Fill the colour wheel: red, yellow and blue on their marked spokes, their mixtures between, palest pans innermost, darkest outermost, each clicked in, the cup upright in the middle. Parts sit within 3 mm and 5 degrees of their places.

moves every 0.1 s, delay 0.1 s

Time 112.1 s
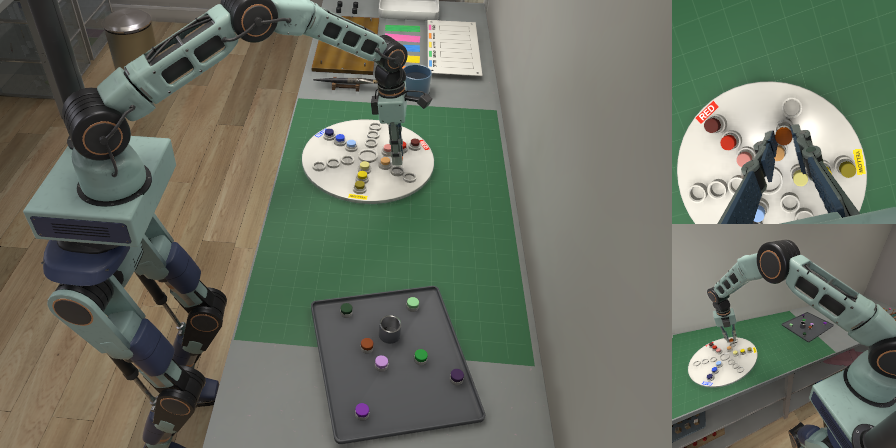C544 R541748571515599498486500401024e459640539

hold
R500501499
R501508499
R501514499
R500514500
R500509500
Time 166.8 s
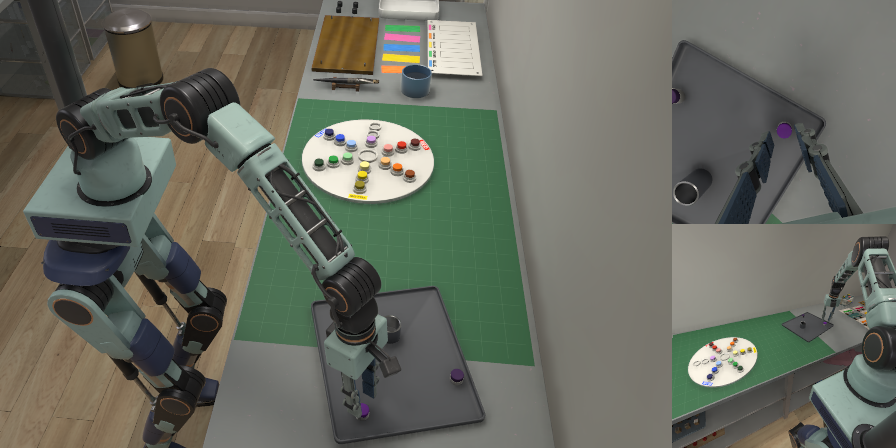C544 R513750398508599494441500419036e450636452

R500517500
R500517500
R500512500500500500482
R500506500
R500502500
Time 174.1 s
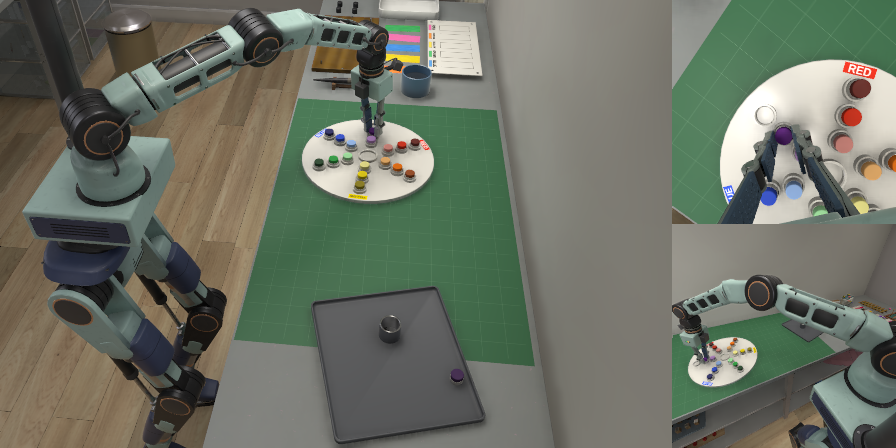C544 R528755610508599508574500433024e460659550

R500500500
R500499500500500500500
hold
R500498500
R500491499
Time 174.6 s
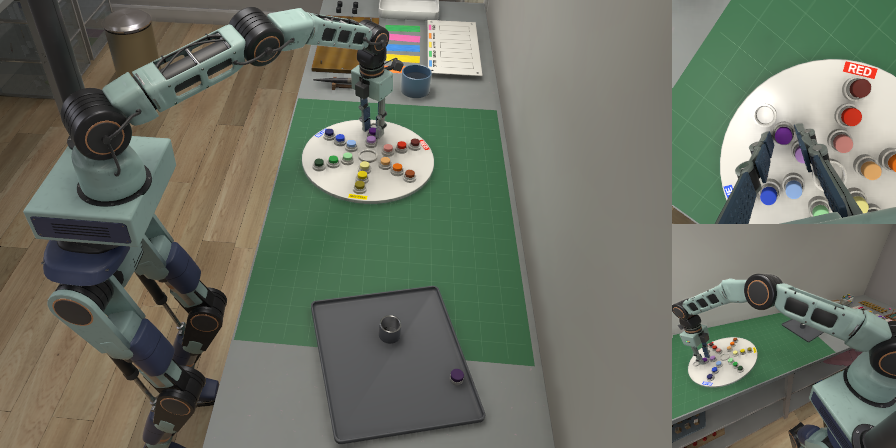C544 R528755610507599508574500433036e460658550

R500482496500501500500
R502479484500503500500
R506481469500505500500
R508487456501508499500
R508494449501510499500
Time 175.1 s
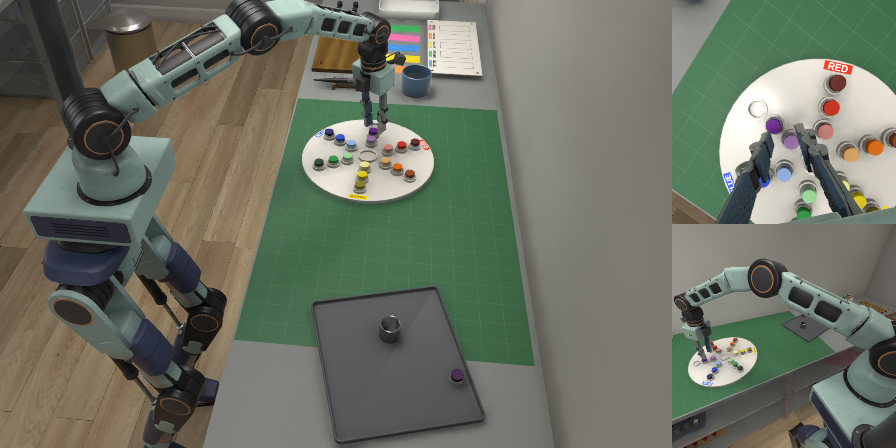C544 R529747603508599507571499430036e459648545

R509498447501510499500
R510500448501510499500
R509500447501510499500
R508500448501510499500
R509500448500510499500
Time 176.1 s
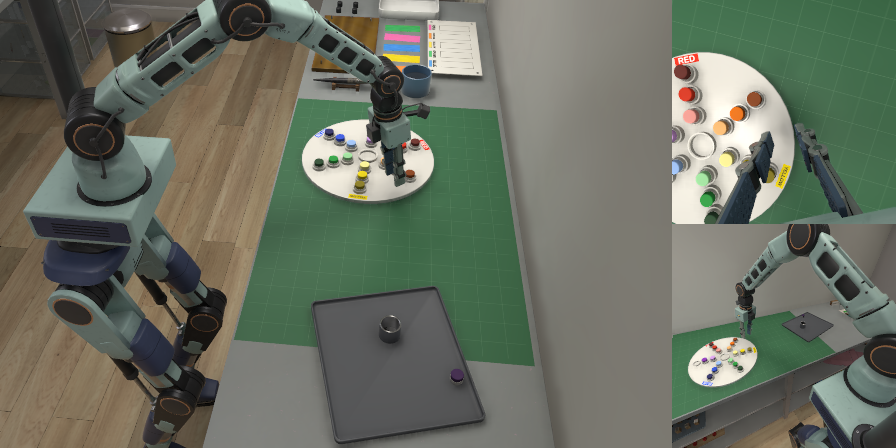C544 R538746545516598507540500408036e460626515

R509500448500510499500
R510500446500510499500
R510500448500509498500
R510500446500510498500
R509500446500510498500
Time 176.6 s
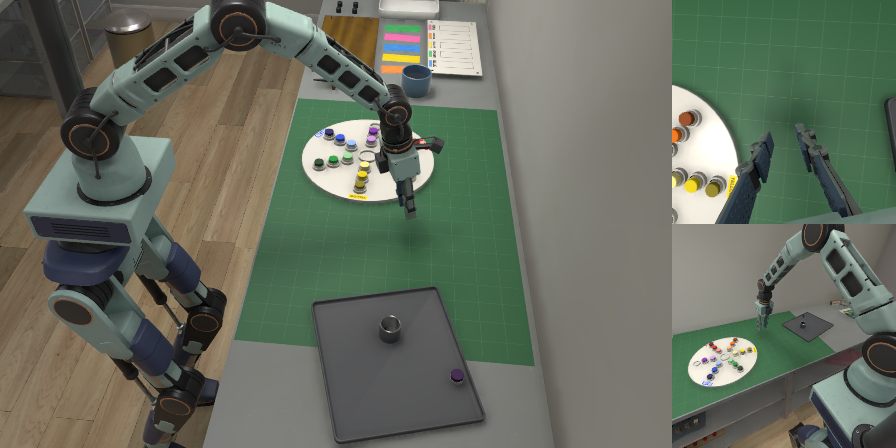C544 R543746516520598504523500403036e460625502

R509500446500510498500
R509500447500510498500
R510500447500510498500
R509500448500510499500
R509500446500510499500
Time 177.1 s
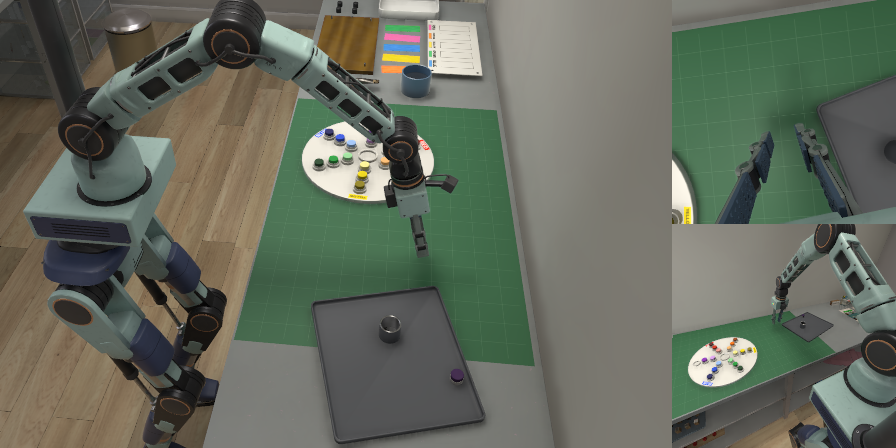C544 R548745486523597501504500400036e460626490

R509500447500510498500
R509501446500510498500
R509500447499510498500
R509500447499510498500
R510500447499510498500
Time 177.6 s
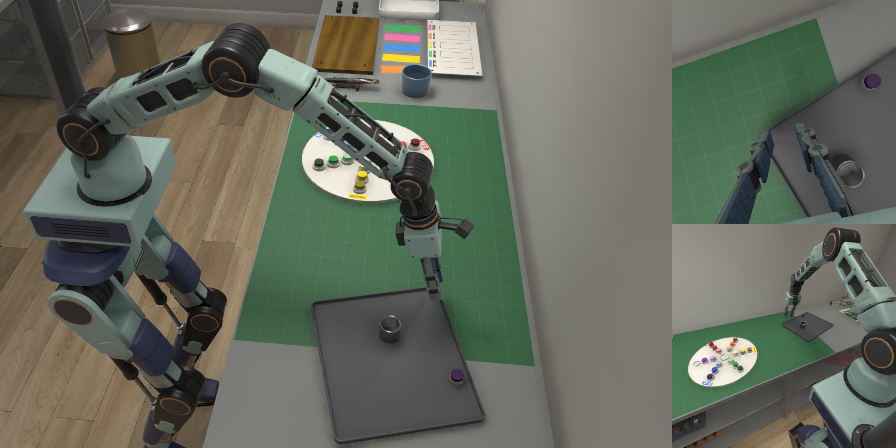C544 R552746457526597496484500401036e462633478

R509501445499510498500
R509501447500510498500
R509501449500510498500
R508504454499508498500
R506508463499507498500
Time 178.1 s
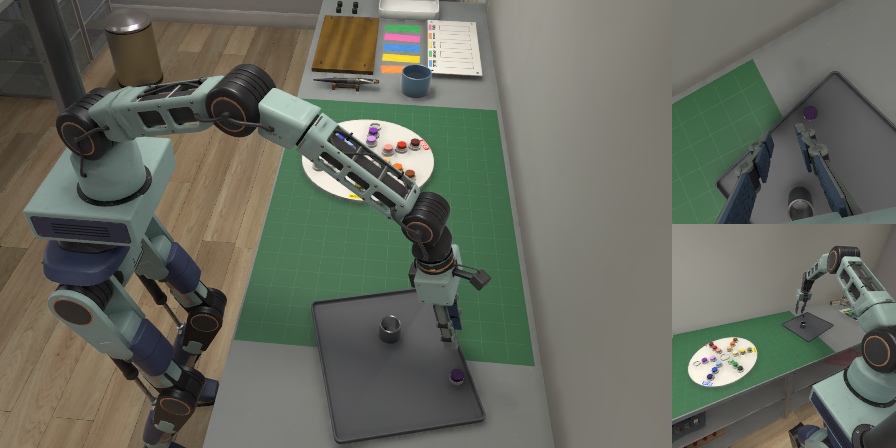C544 R557746430527596491468501405036e464645467

R504510477499505499500
R503509488
R502505496
R500502499
hold
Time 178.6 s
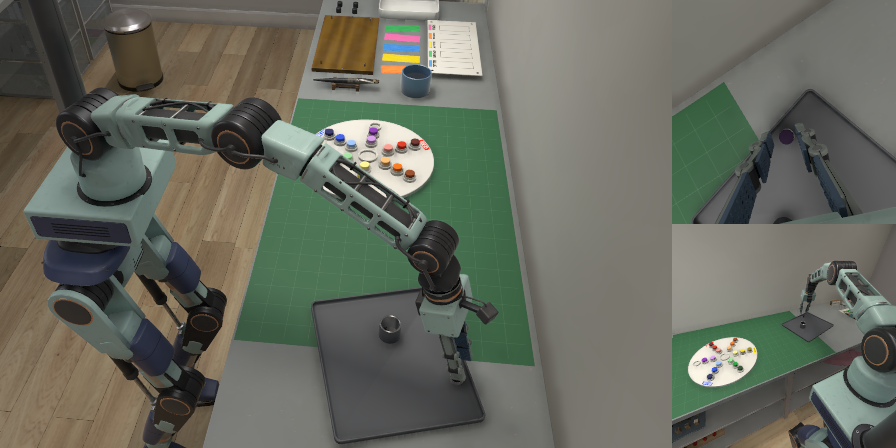C544 R559750416527595488460500409036e465655462

hold
R500509500
R500517500
R500518500
R501512500500500500482
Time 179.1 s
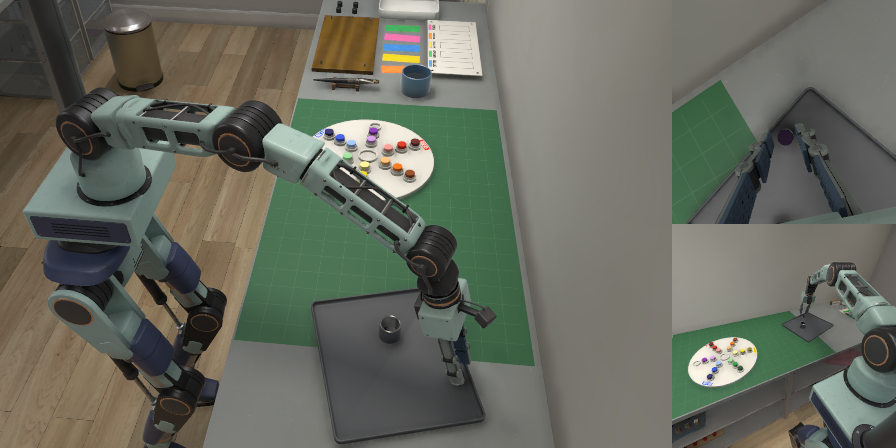C544 R559754416527595488460500408036e466657462

R500507501
hold
R500501500
hold
hold
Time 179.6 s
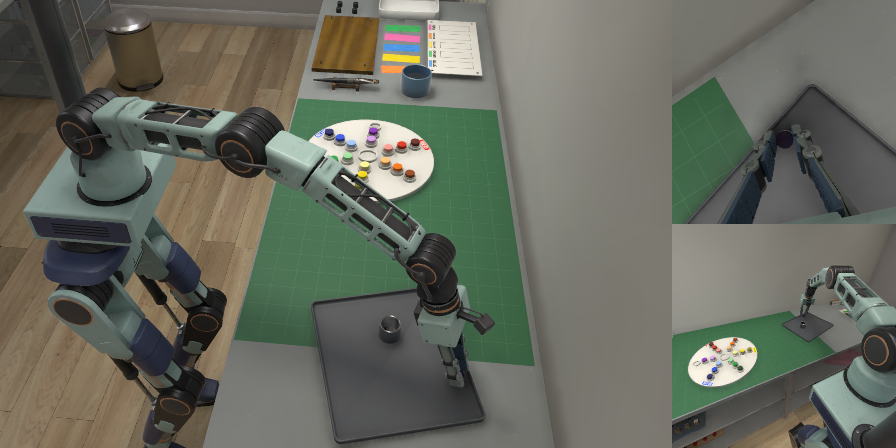C544 R559757416528595488460500408025e466660462

hold
R500500500500500500490
hold
hold
R500491500
R499481502
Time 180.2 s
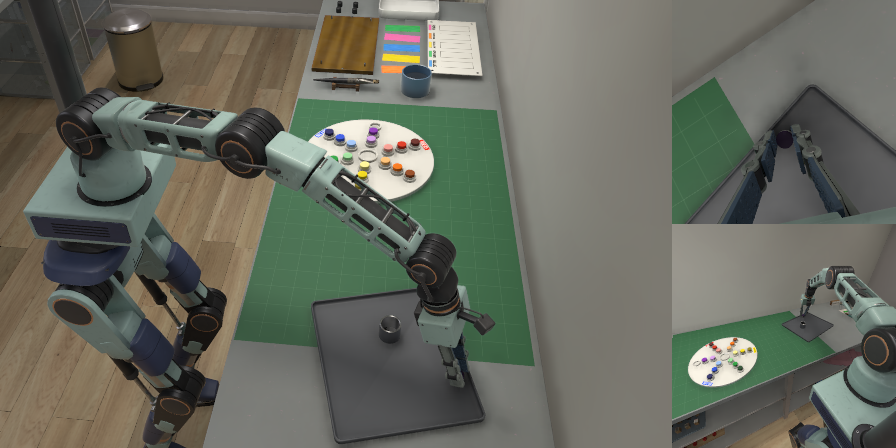C544 R559757416528595488460500408024e466660462

R498471509500499500500
R498468519500497500500
R496474534500495500500
R493485547500493500500
R492494554500492500500
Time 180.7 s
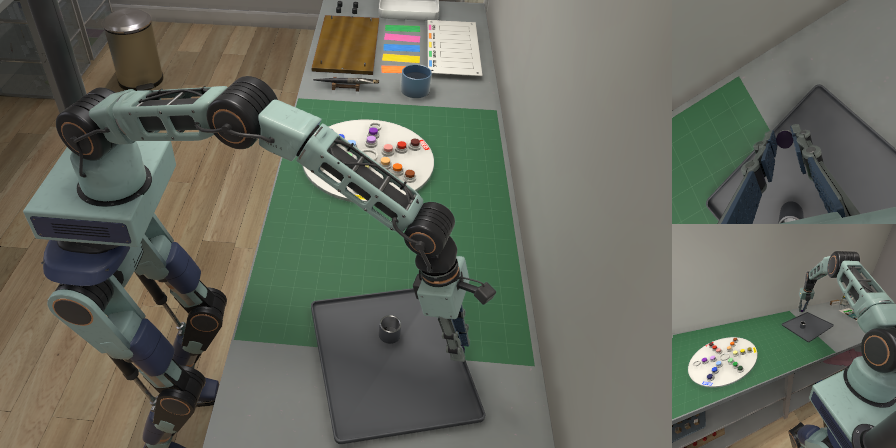C544 R558744424529595489464500407024e464645466

R491498555500491501500
R492500554500491501500
R492500554501491501500e494482517
R492500555501492501500e494484517
R492500554500492500500
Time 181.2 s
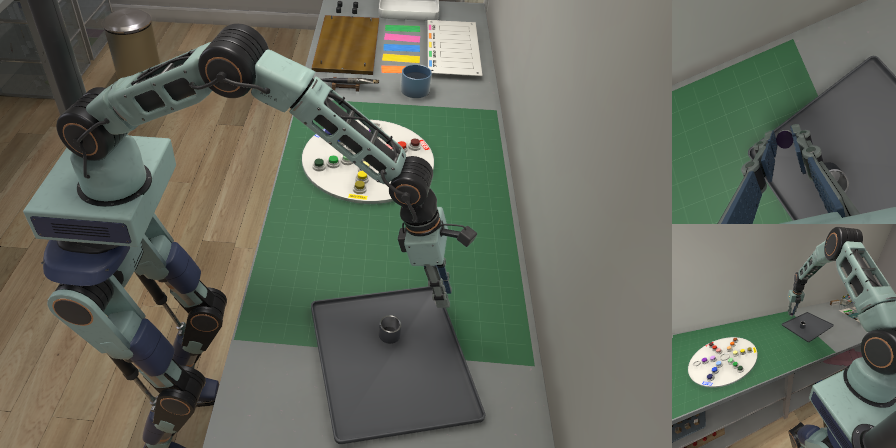C544 R554742454530595493479500402024e460630478

R492500555500491500500
R492500554500491501500
R491500555501491501500
R492500554501492500500
R491500554501492500500
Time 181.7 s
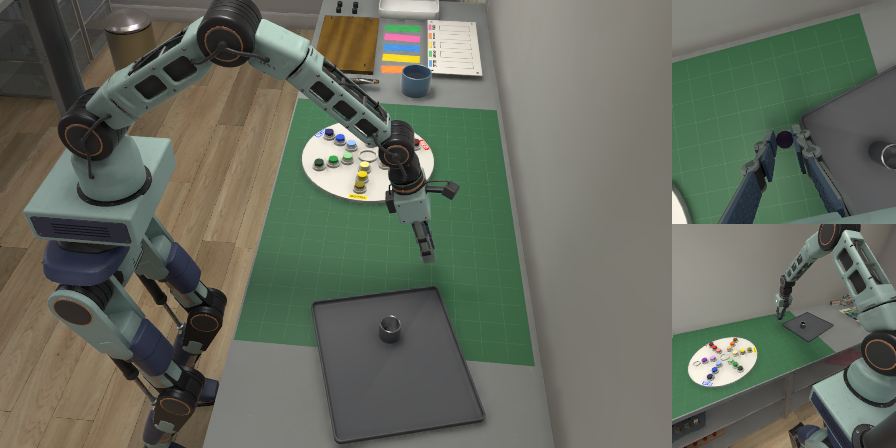C544 R550742484530595498495500400024e458623490

R492500553500491500500
R492500554500491500500
R492500554500491501500
R492499555500491500500
R492500554501492500500
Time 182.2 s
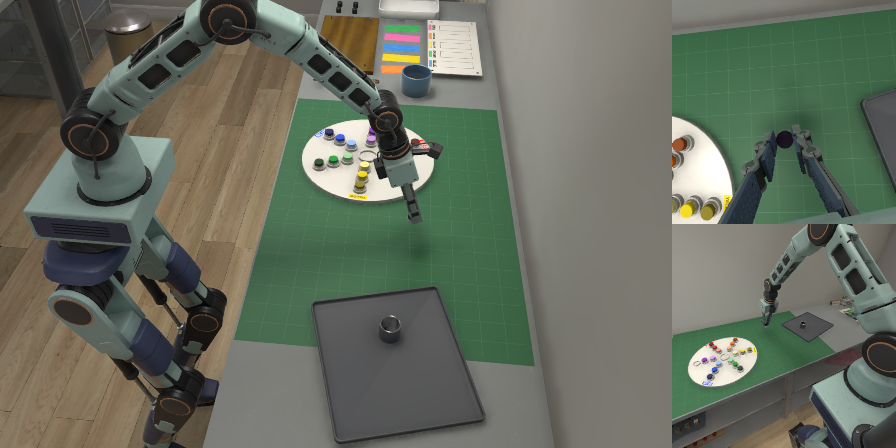C544 R546743511530595503510500400024e457621503

R492500553501492500500
R492500554500491500500
R492500555500491500500
R491500556501491500500
R491500553500492500500
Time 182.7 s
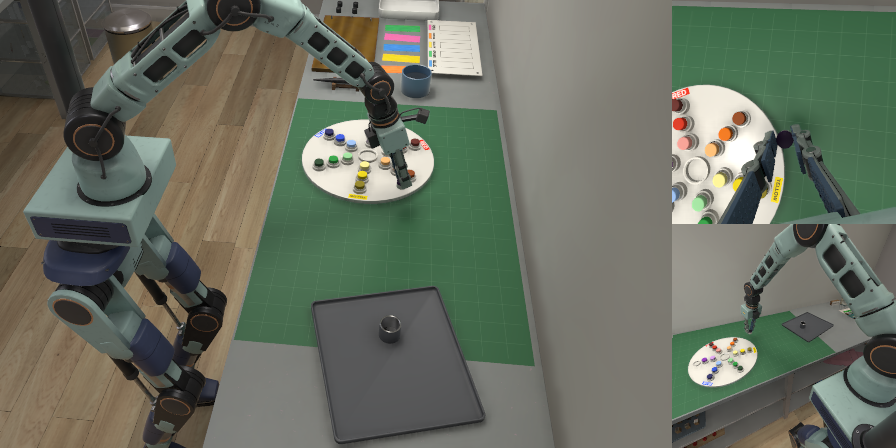C544 R541742544529595508528500404024e456621516

R492500553500492500500
R492500554500491500500
R492500554501491500500
R492500554501492499500
R492500553501492500500
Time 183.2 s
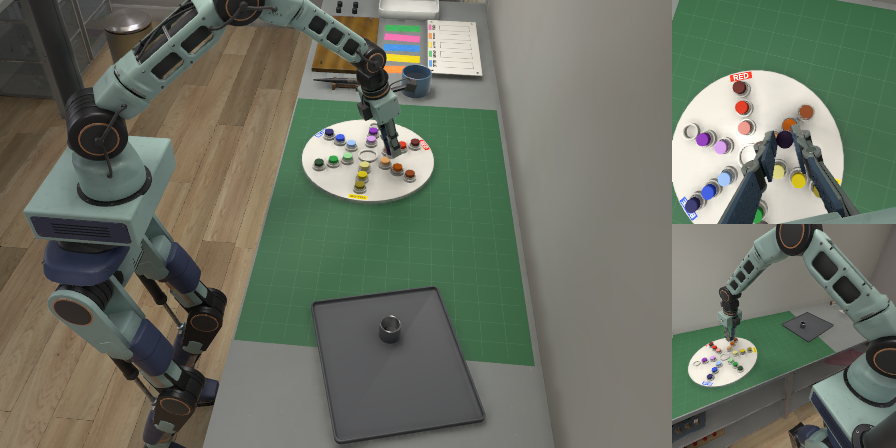C544 R537742574527595513543500410024e455626529

R492500555500491500500
R492500554500491500500
R492501554501491499500
R492502552501492499500
R493506545501493500500
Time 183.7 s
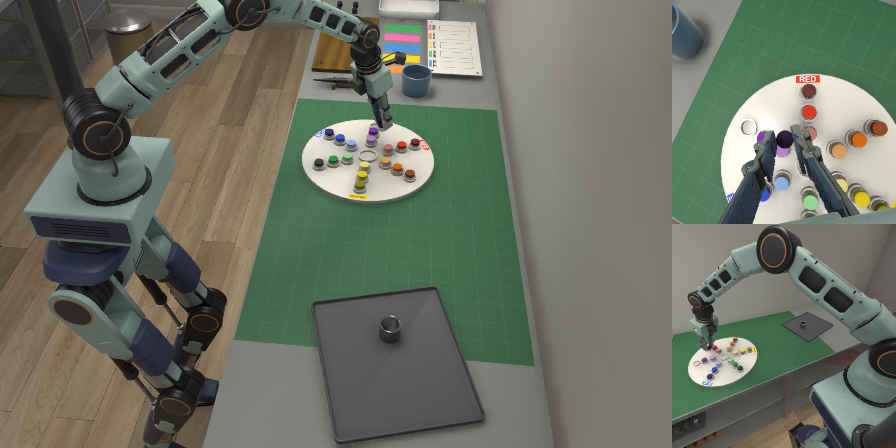C544 R533743604525595517557500418024e455636542

R494510538500494500500
R497512523
R499510510501498499500
R500505502
R500502500
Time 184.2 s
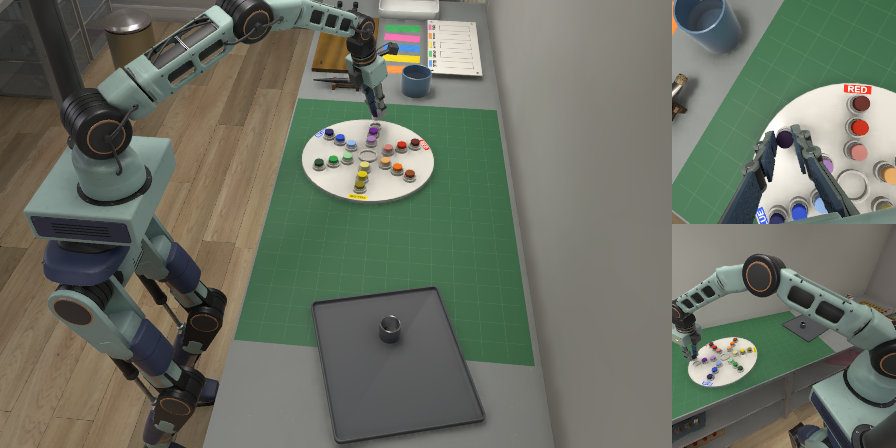C544 R530747621523595519564500423024e455647551

hold
hold
R500507500
R499514500
R499514500
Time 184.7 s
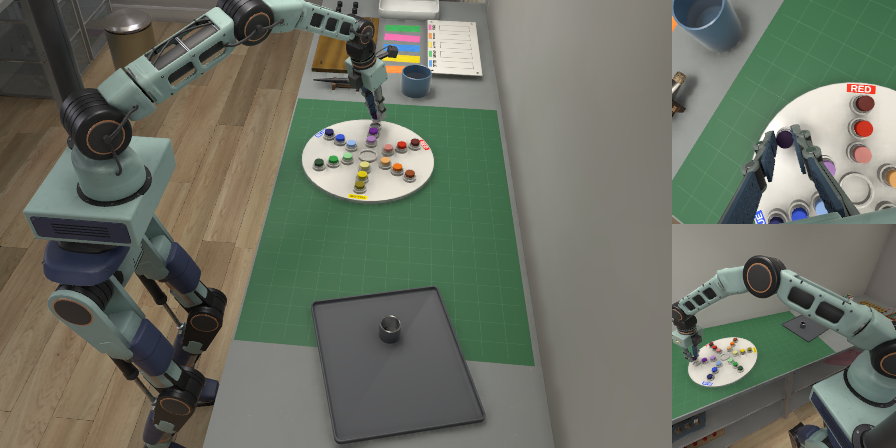C544 R530750621523595520564500424024e455647551

R500509500
R500507500
R500507500
R499507500
R499507500
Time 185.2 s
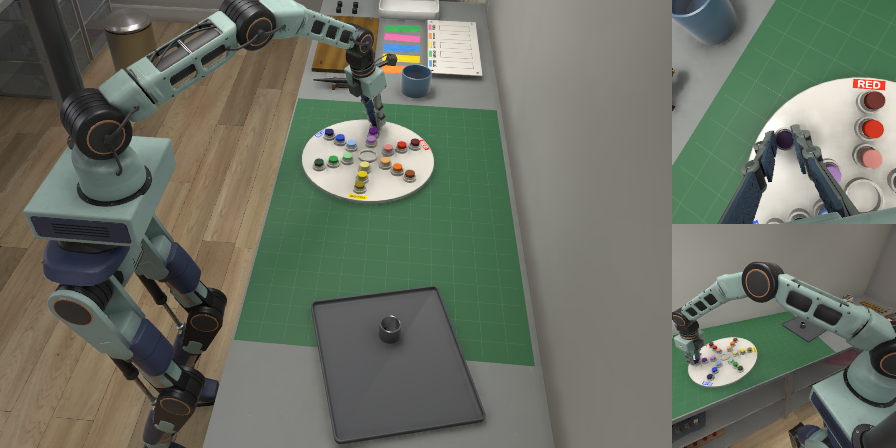C544 R530755621524595520564500424024e456650552

R500509500
R500511500
R499512499
hold
hold
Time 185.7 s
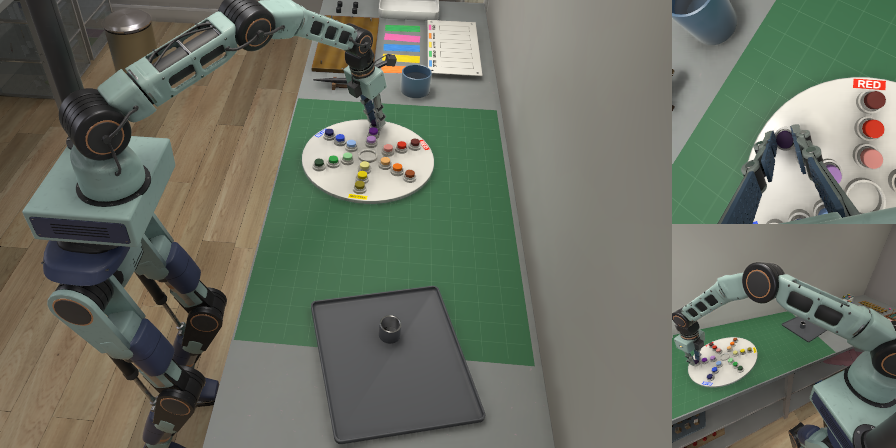C544 R530755621524595520564500424024e456651552

R500506500
R500501500499500501511
R500500500
hold
hold
hold
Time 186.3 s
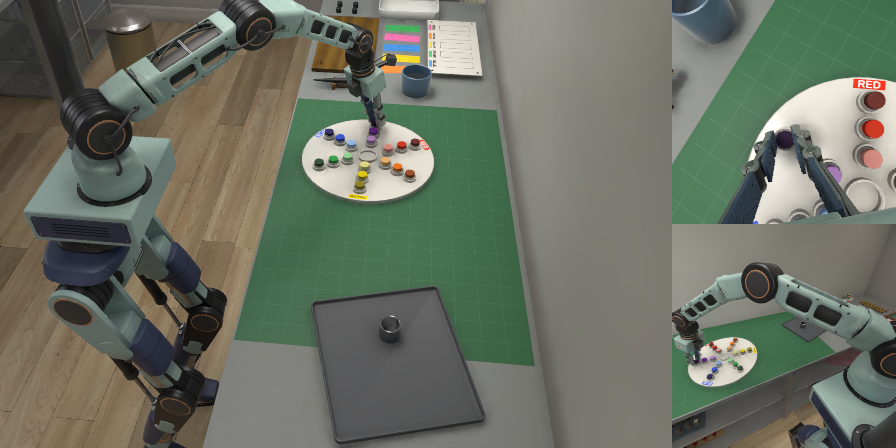C544 R530755621524595520564500424024e456651552

hold
hold
hold
R500498500500500501516
R500491499
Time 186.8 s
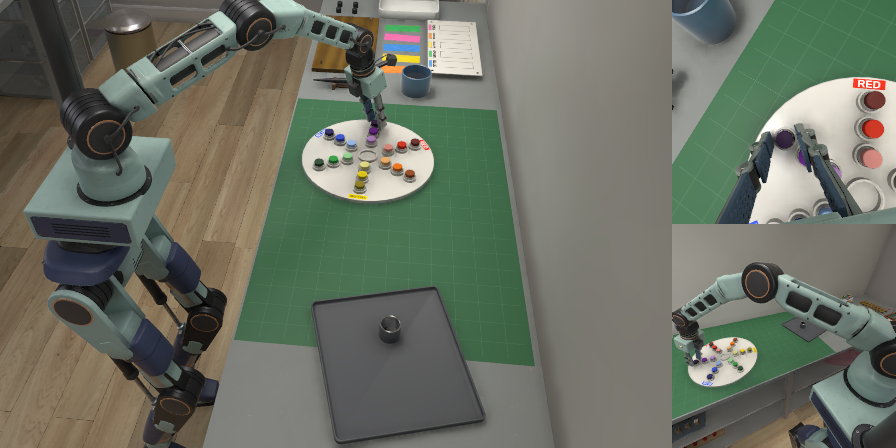C544 R530755621524595520564500424036e456651552

R500483496500501500500
R500479482499503500500
R500482467499506501500
R500489454499508502500
R500495447498509503500
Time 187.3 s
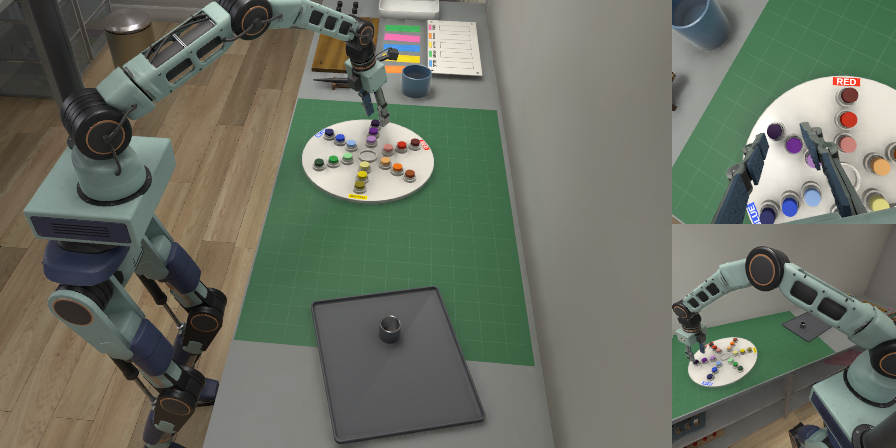C544 R530747613524596518561500420052e455641548

R501498444498509503500
R501500445498509503500
R500501445498509503500
R500500445498509503500
R501500444498510503500
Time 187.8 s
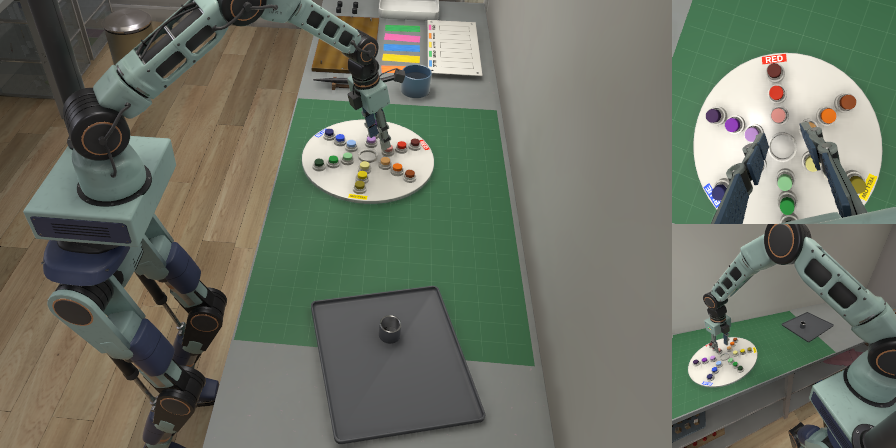C544 R530746583522597512546500411052e454628535

R501500444498510503500
R500500446499509503500
R500500446499509503500
R500500446499509503500
R500501445498509503500
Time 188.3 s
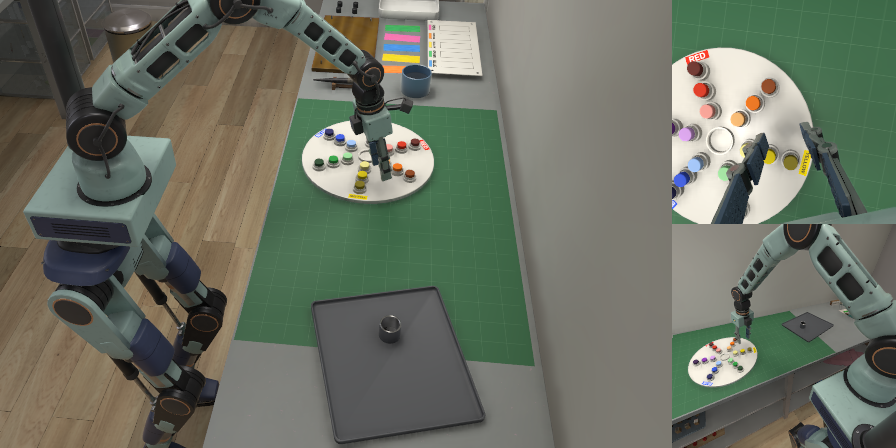C544 R530746553518598506529501404052e454622522

R500500444498509503500
R501500445499509503500
R501500446500509503500
R501500445499510503500
R500500445499510503500
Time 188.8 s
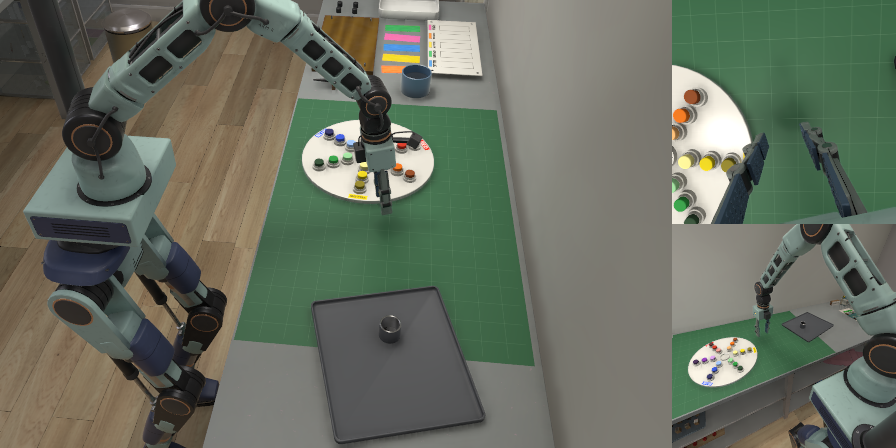C544 R530746522514599502512500401052e455619508

R500500445499509503500
R501500444500509503500
R501501445500509503500
R500501446500509503500
R500500446500510503500
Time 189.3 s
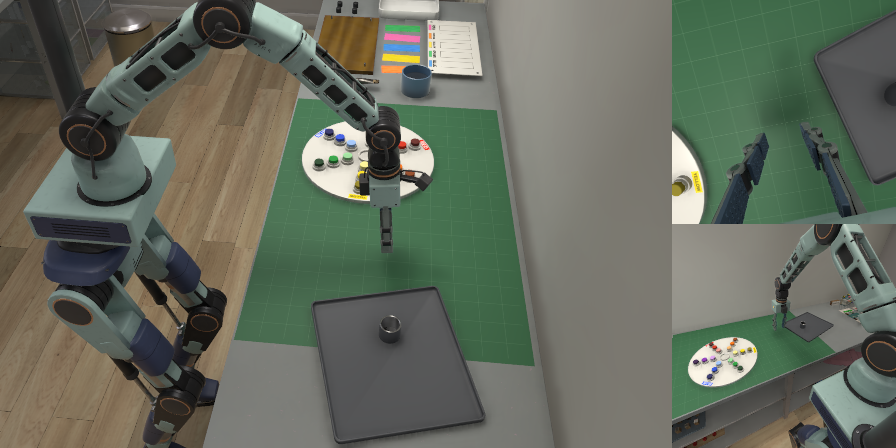C544 R529746491508600500494500400052e456620495

R500500444500510503500
R500500445500509503500
R501500446500509502500
R501500446500509502500
R501500451500508502500
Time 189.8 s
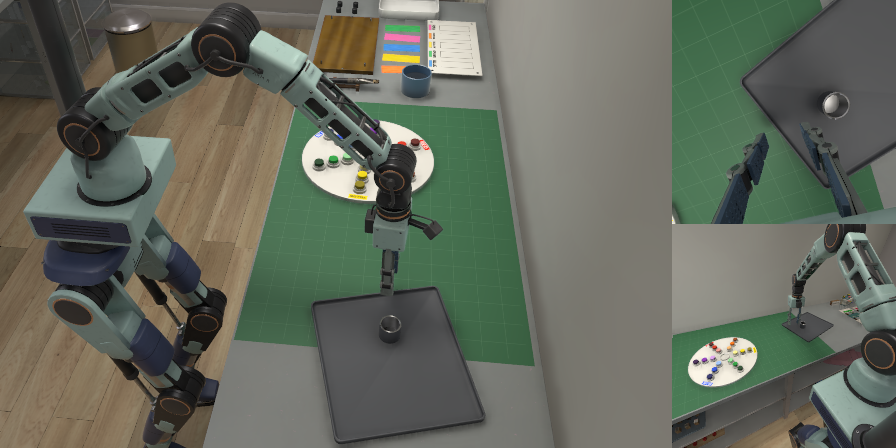C544 R529746465503600500478500402052e458626482

R500501462500506502500
R500500474500505501500
R500500484500503500500
R500500492
hold
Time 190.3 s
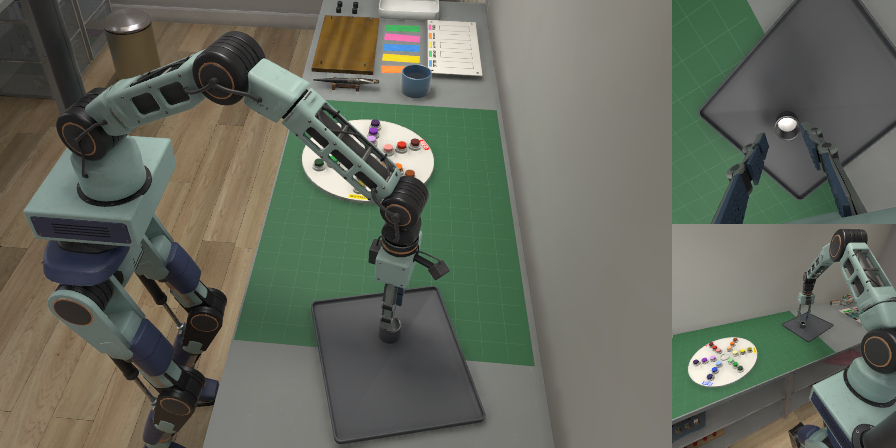C544 R529746443500600500466500406052e459632473

hold
hold
R500512499
R500523499
R500524499
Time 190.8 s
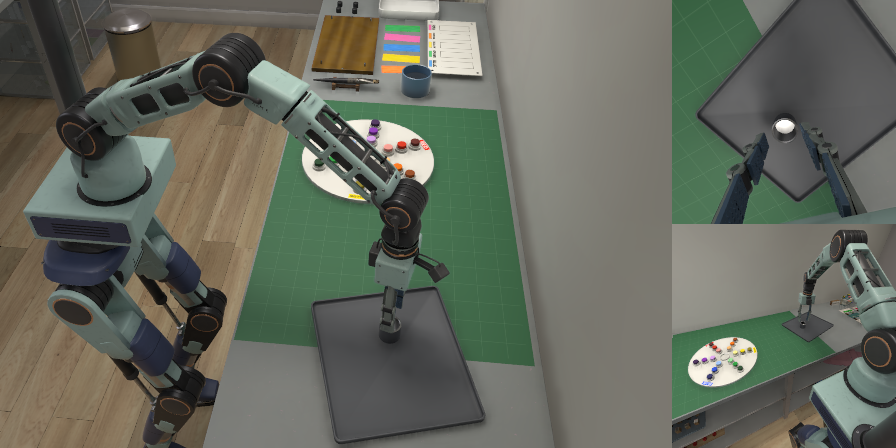C544 R529747442500600500466500406052e460633472

R501516500500500500483
R500509500
R500504500
hold
hold
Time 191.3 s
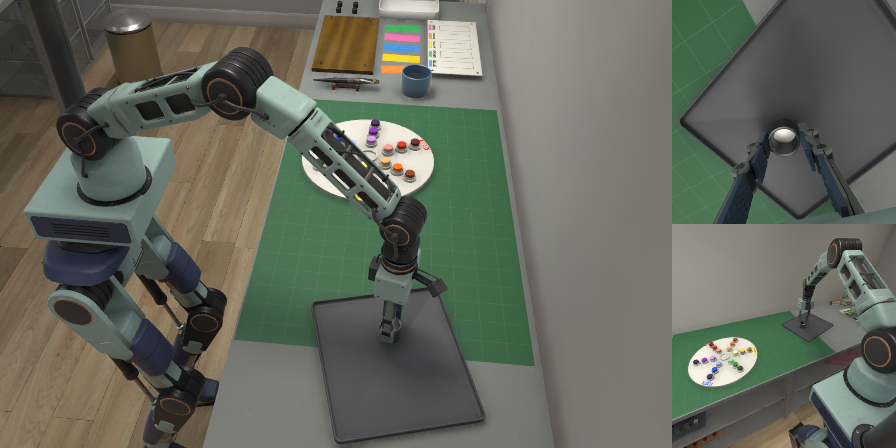C544 R529756442499600500466500406042e462638471

hold
hold
R499491500500500500490
R499482502
R500474511500499500500
R499474523500497501500
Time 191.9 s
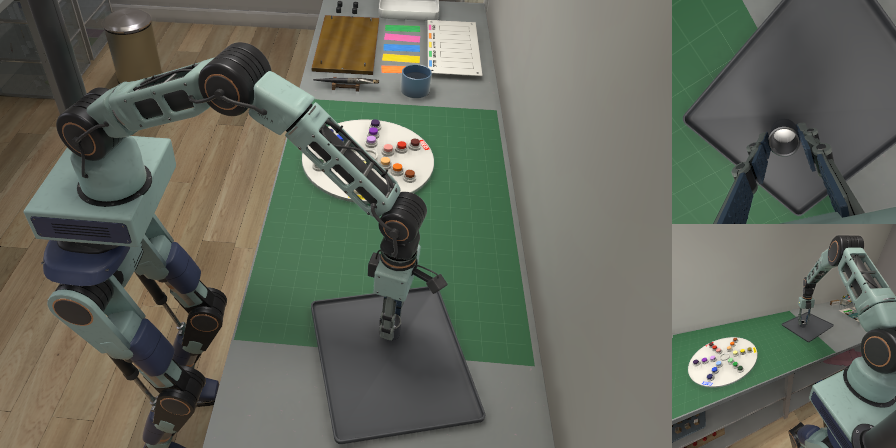C544 R529752442500600500466500406042e461635472

R499480538500495501500
R498490549500493500500
R498497553500493500500
R498499554500493501500
R498500554500492501500
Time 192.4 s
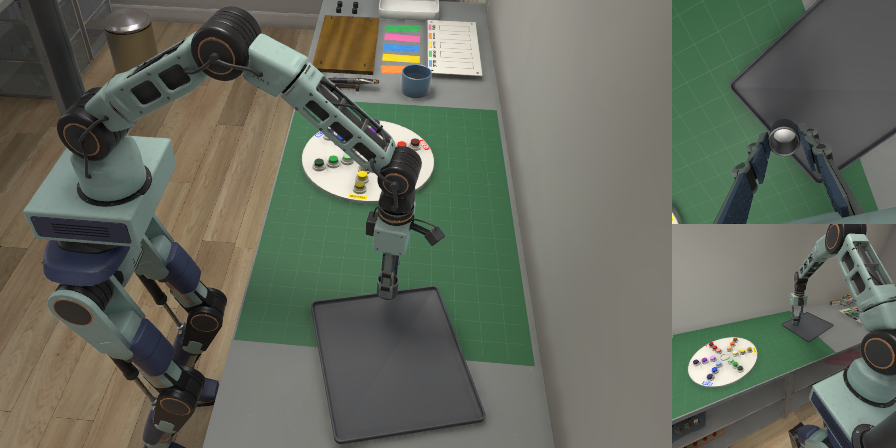C544 R528743463500600500475500403042e458625483

R498500553501492500500
R497500553501493500500
R498499552500493500500
R498500553500493500500
R497500553500493500500
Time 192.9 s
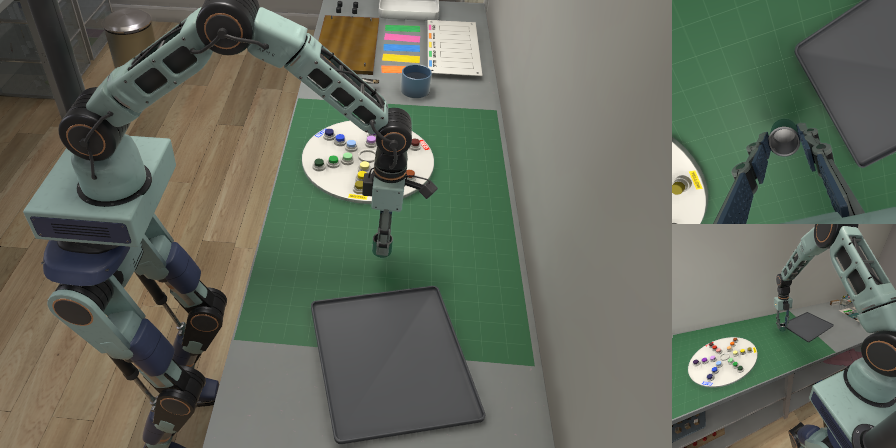C544 R527743492499600500489500401042e457621496

R497500553501492500500
R498500553501492500500
R498500554501493500500
R497500553500493500500
R497500553500493500500
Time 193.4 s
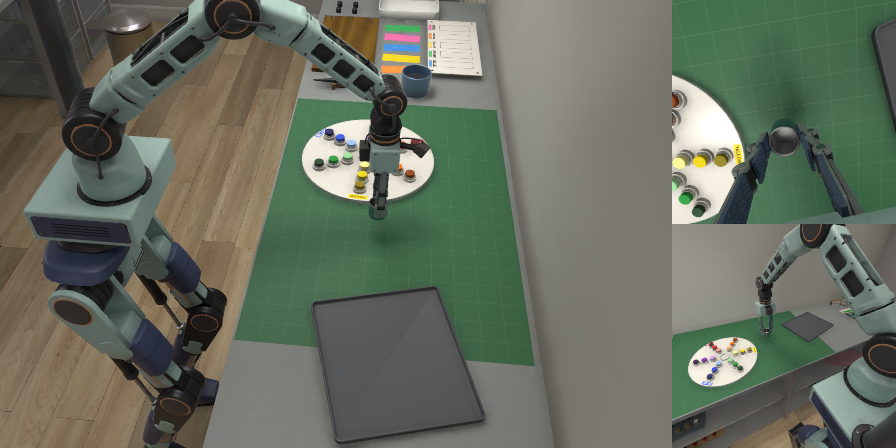C544 R526743522499600500503500400042e457622509

R498500553500492500500
R498499554501492500500
R498500554501493500500
R498500553500493500500
R498500552500493500500
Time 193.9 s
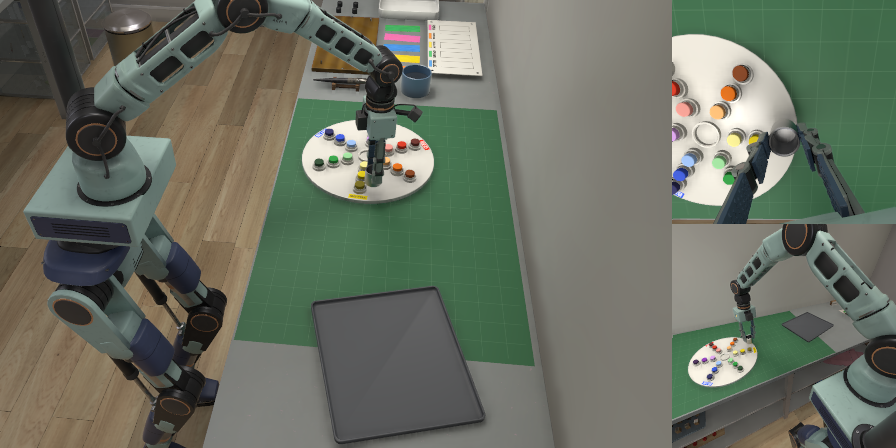C544 R525743552499600500517500402042e457626523

R498500553500493499500
R497501552501493499500
R498503545501493500500
R499504537501494500500
R500506524
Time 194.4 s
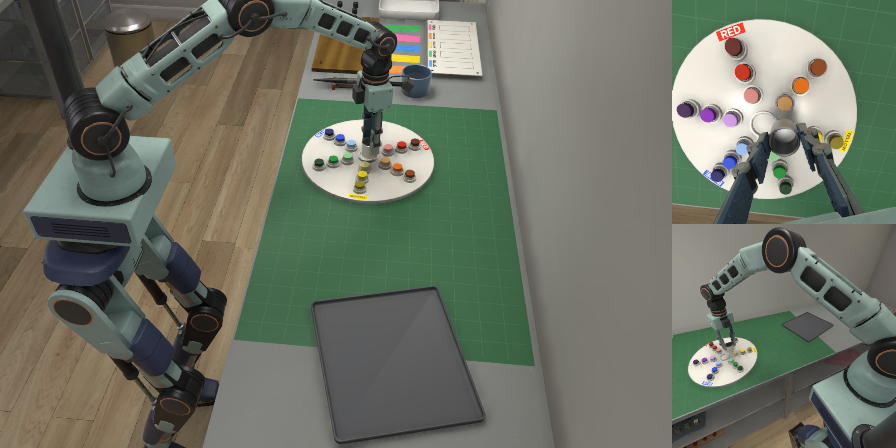C544 R524744579499600500531500405042e458636537

R499506514500498499500
R499504506500499500500
R500501501
hold
hold
